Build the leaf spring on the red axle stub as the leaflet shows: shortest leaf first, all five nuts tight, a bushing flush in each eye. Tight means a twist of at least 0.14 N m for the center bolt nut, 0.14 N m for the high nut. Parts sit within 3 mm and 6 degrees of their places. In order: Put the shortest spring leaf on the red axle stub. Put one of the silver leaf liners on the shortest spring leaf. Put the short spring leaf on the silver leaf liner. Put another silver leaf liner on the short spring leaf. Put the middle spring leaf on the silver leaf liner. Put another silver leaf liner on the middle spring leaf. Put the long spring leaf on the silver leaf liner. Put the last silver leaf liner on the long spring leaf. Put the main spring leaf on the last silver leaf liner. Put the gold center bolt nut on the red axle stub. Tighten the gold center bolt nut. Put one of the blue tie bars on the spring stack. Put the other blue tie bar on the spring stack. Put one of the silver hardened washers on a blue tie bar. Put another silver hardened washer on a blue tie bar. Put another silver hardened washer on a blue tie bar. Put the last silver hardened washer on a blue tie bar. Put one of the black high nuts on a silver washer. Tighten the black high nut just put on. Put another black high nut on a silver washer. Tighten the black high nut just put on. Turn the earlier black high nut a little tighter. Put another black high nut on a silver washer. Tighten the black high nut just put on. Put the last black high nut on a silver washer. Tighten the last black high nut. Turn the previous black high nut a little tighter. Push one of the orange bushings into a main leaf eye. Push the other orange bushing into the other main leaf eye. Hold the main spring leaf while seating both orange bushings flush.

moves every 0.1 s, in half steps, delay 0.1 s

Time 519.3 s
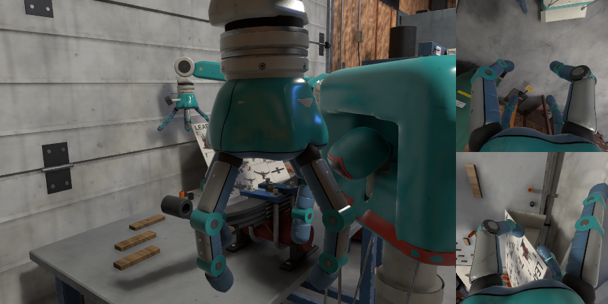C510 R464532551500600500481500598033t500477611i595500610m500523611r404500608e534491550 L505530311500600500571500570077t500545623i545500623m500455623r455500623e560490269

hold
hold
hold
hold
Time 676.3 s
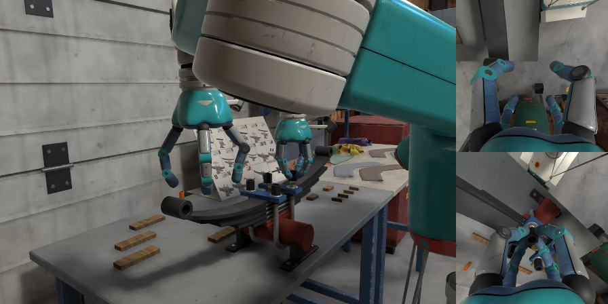C510 R536548449500600500428500431015t500485623i515500622m500513623r487500623e580504506 L489531374500600500600500510077t500545623i545500623m500455623r455500623e507490305

R500502497
R499502498
hold
R500498500
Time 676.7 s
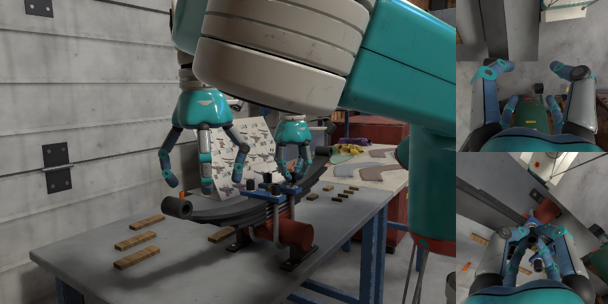C510 R535549449500600500428500431015t500485623i515500622m500513623r487500623e579505506 L489531374500600500600500510077t500545623i545500623m500455623r455500623e507490305

R500500500
R502502499
R502504499
R502502499
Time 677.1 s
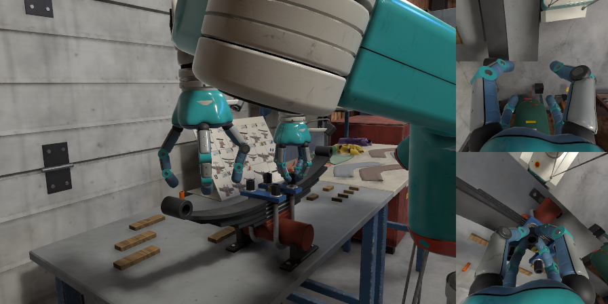C510 R535550449500600500428500431015t500485623i515500622m500513623r487500623e580505506 L489531374500600500600500510077t500545623i545500623m500455623r455500623e507490305

R502496499
hold
hold
Ri488499494r511499494
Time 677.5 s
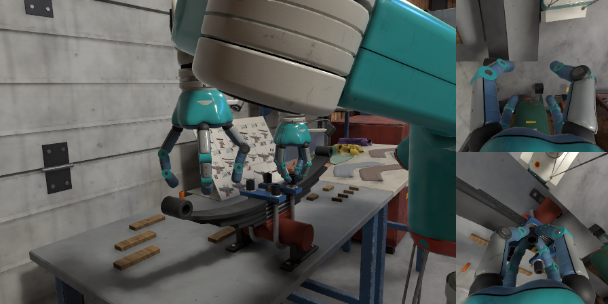C510 R535550449500600500428500431015t500485623i515500622m500513623r486500623e580505506 L489531374500600500600500510077t500545623i545500623m500455623r455500623e507490305

hold
hold
R502498499500524500500
R502498499500552500500t500514492i482499490m500480488r518499490
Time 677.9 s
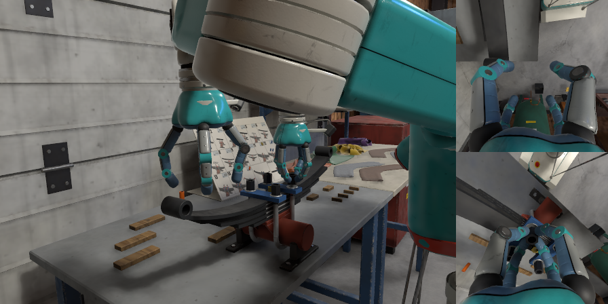C510 R535550449500600500426500433015t500485623i515500622m500513623r486500623e580505506 L489531374500600500600500510077t500545623i545500623m500455623r455500623e507490305

R502498499500578500500t500517490i479499487m500476485r521499487
R503496500500600500500i478499487r522499487
R503496500500612500500i479499487r522499487
R503496500500614500500i479499487r521499487
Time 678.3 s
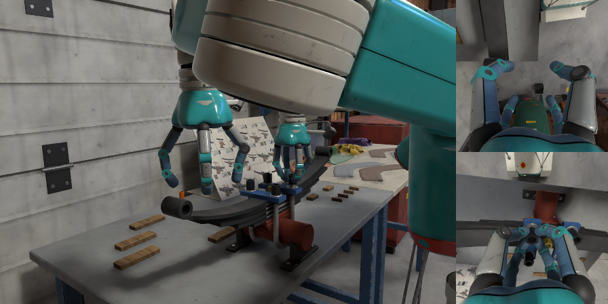C510 R535550449500600500400500491014t500486622i515500622m500513623r487500622e580505507 L489531374500600500600500510077t500545623i545500623m500455623r455500623e507490305

R503496500499614498500
R502496499499614498500
R502496499499614498500
R503496500500614500500e499506498
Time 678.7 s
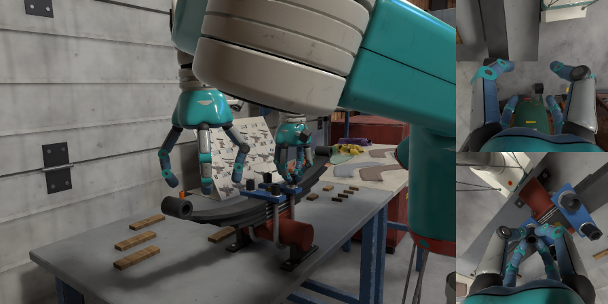C510 R536550450500600500429500570014t500486622i515500622m500513623r487500622e580505507 L489531374500600500600500510077t500545623i545500623m500455623r455500623e507490305

R503496500500614500500
R502496499499612498500
R502496499499612498500
R503496497502614499500
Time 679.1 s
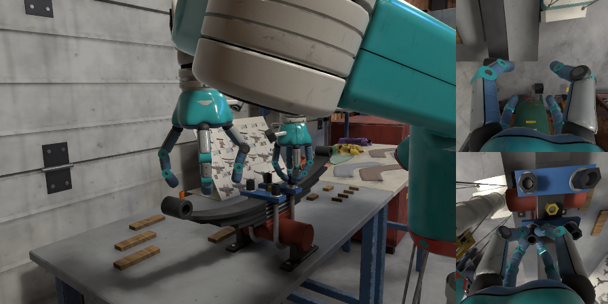C510 R536550449500600500507500600014t500486622i515500622m500513623r487500622e580506507 L489531374500600500600500509077t500545623i545500623m500455623r455500623e507490305

R503496497502614499500 L502498499
R502496499500614500500
R502496499500614500500
R502496499500614500500e501506502
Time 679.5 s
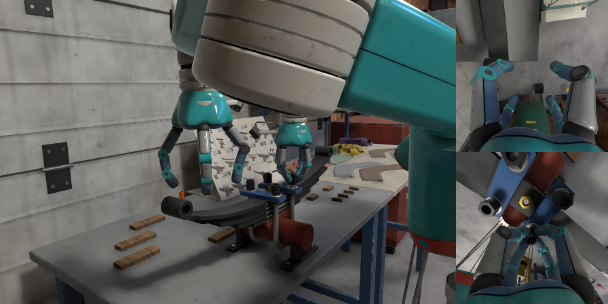C510 R536550449500600500581500559014t500486622i515500622m500513623r487500622e580506506 L489531374500600500600500509077t500545623i545500623m500455623r455500623e507490305

R502494499500614500500
R502494499499614498500
R502494499499614498500
R502494499500612500500i479499487r521499487
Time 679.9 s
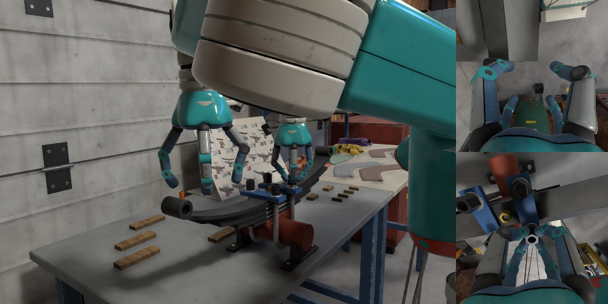C510 R536550449500600500597500477014t500486622i515500622m500513623r487500622e579507506 L489531374500600500600500510077t500545623i545500623m500455623r455500623e507490305

R502494499500614500500t500517490i479499487r521499487e500508500
R502494499500614500500i479499487r521499487
R502494499500614500500i479499487r521499487
R502494499502614499500i479499488r521499488
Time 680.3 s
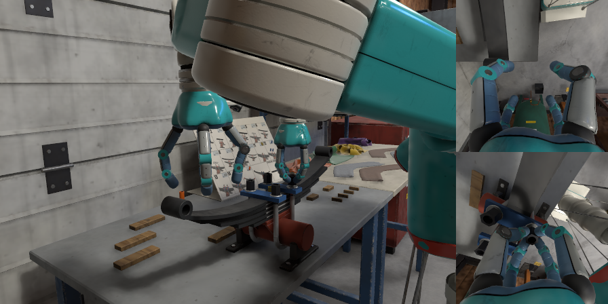C510 R535550449499600500535500406014t500486622i515500622m500513623r487500622e579508506 L489531374500600500600500509077t500545623i545500623m500455623r455500623e507491305

R502494499499614498500i479499488r521499488
R502494499499606498500i479499487r521499487
R502494499500564500500i479499487r521499487
R502494499500522500500i479499487r521499487
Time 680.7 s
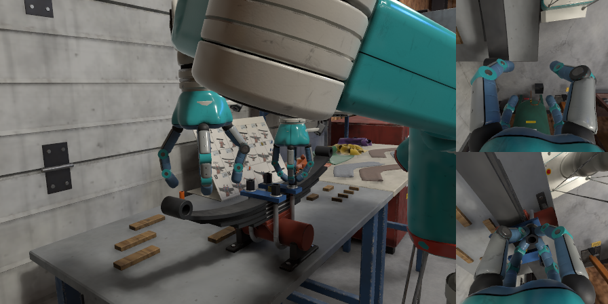C510 R535550449500600500468500405014t500486622i515500622m500513623r487500623e579508506 L489531374500600500600500510077t500545623i545500623m500455623r455500623e507491305

R502494499500504500500i479499487r521499487
Ri479499487r521499487
Ri479499487r521499487
R502492499i479499487r521499487
R502490499i479499487r521499487
Ri479499488r521499487
R502490499i479499487r521499487
Ri479499487r521499487
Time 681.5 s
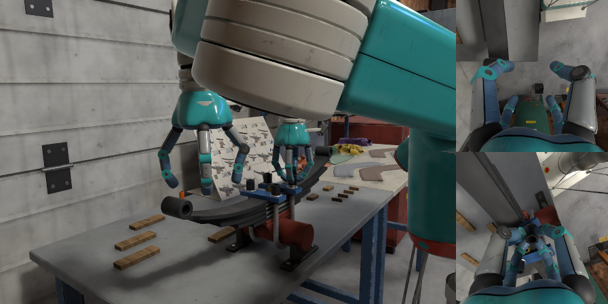C510 R535550449500600500464500407014t500486622i515500622m500513623r487500623e579508506 L489531374500600500600500510077t500545623i545500623m500455623r455500623e507491305

Ri479499487r521499487
Ri479499487r521499487
Ri479499487r521499487
R502496499i479499487r521499487
Ri479499487r521499487
Ri479499487r521499487
R502496499i479499487r521499487
Ri479499487r521499487
Ri479499487r521499487
Ri479499488r521498487
Ri479499488r521498487
Rt500516490i480499488m500477486r520499488
R502494499500496500500t500508496i490499495m500488494r510499495
R502490499500490500500t500499500i500500501m500500501r500500501
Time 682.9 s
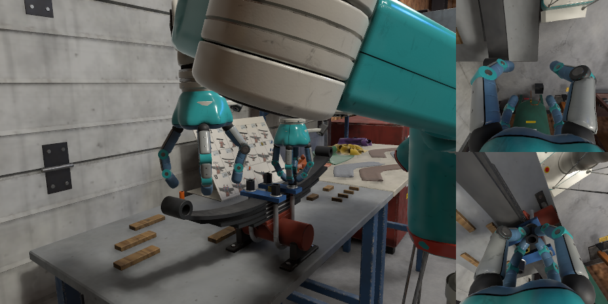C510 R535550449500600500464500407014t500486622i515500622m500513623r487500623e579508506 L489531374500600500600500510077t500545623i545500623m500455623r455500623e507491305

R502490499500476500500t500498500i502500500m500501500r498500500
R502492499500460500500t500498499i502500499m500503499r498500499
R502494499501434502500t500497500i503500499m500503499r497500499
R504496499501406502500t500496500i505500500m500507499r494500500
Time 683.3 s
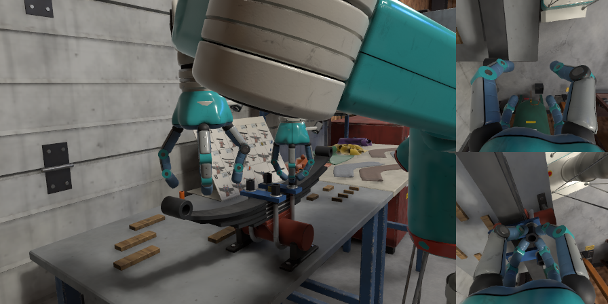C510 R535549449500600500488500401020t500482623i517500622m500516624r485500623e579508506 L490531374500600500600500510077t500545623i545500623m500455623r455500623e507491305

R504498499500390500500t500496501i504500501m500507500
R502498499500388500500t500498500i502500501m500504500
R500498500501386502500r498500500
R502498499501386502500
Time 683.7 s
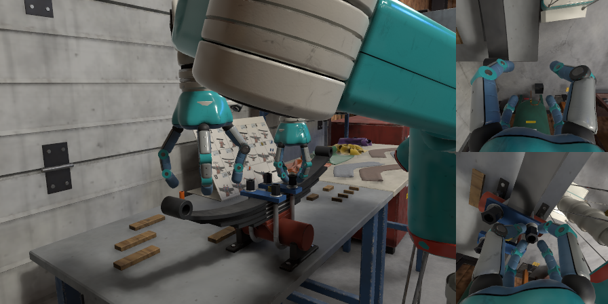C510 R536550449500600500565500424030t500478623i521500623m500522623r479500623e579507506 L489531374500600500600500510077t500545623i545500623m500455623r455500623e507491305

R502498499498386501500
R502496499498386501500
R502498499501386502500
R502498499501386502500e500502500
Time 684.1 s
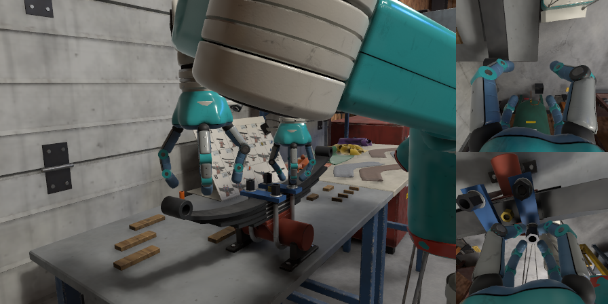C510 R536550449500600500600500501030t500479623i521500623m500522623r479500623e579506506 L489531374500600500600500510077t500545623i545500623m500455623r455500623e507491305

R502496499500388500500
R503496500500388500500
R502498499501386502500
R502498499500386503500
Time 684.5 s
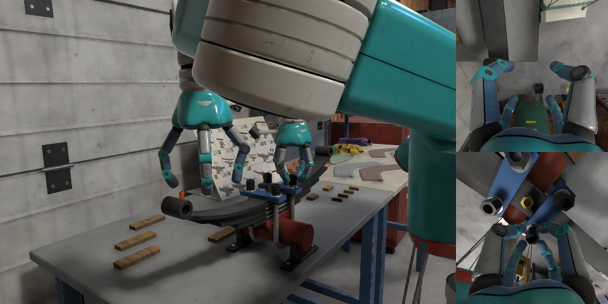C510 R536550449500600501556500583030t500479623i521500623m500522623r479500623e579506506 L489531374500600500600500510077t500545623i545500623m500455623r455500623e507491305

R502496499498386501500
R501496502500386500500
R500498500501386502500
R502498499501386502500
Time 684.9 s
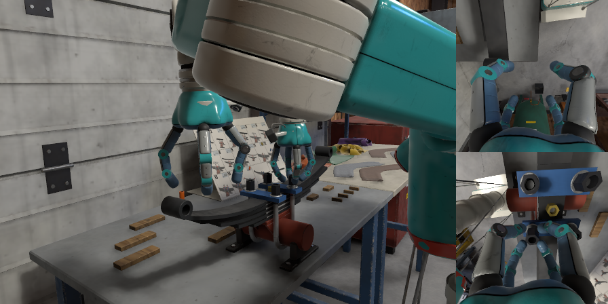C510 R536550449500600500483500598030t500479623i521500623m500522623r479500623e579505506 L489531374500600500600500510077t500545623i545500623m500455623r455500623e507491305

R502496499500386500500e501504502
R502496499500386500500
R502498499500386500500
R502498499500386500500
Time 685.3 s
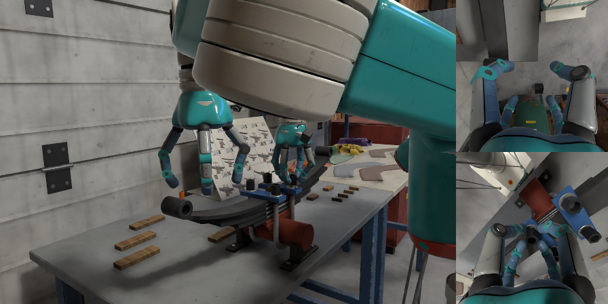C510 R536550449500600500414500551030t500479623i521500623m500522623r479500623e579506506 L489531374500600500600500509077t500545623i545500623m500455623r455500623e507491305

R502498499501386502500
R502496499500386503500
R502496499500386500500
R502498499500386500500
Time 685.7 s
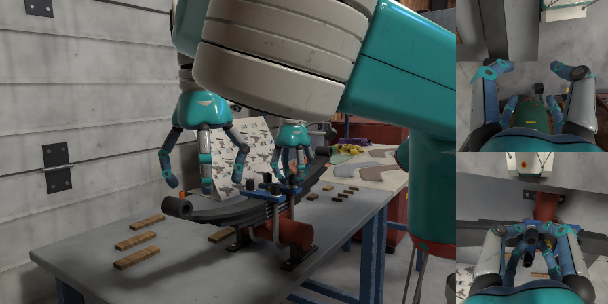C510 R536550449500600500406500466030t500479623i521500623m500522623r479500623e580505506 L489531374500600500600500510077t500545623i545500623m500455623r455500623e507491306

R502498499500418500500
R502496499500464500500
R502496499
hold
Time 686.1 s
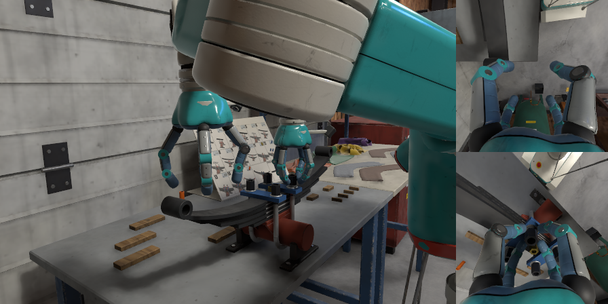C510 R536551449500600500432500426030t500479623i521500623m500522623r479500623e579505506 L489531374500600500600500510077t500545623i545500623m500455623r455500623e507491306

Ri499500500m500499500
Rt500504500i495500500m500495500r504500500
R502496499500502500500
R500496500500510500500t500504500i495500500m500495500r504500500
R500496500500522500500t500504500i495500500m500494500r505500500
R502496499500550500500t500504500i495500500m500494500
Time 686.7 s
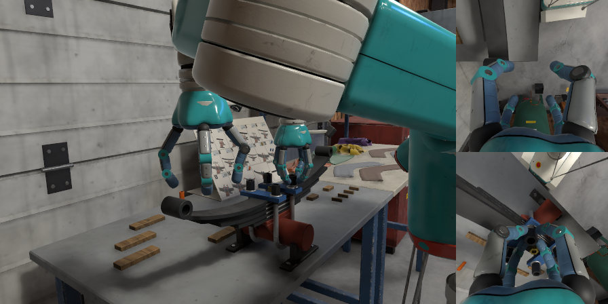C510 R536551449500600500430500429022t500482623i517500623m500517623r482500623e579505506 L489531374500600500600500510077t500545623i545500623m500455623r455500623e507491306

R502496499500588500500t500499500i495500500m500494500r505500500e501506502
R502498499500610500500t500503498i494500497m500494497r505500498
R502498499500614500500t500510495i486500492m500485491r514500492
R503498500500614500500t500517491i479500486m500478485r522500486
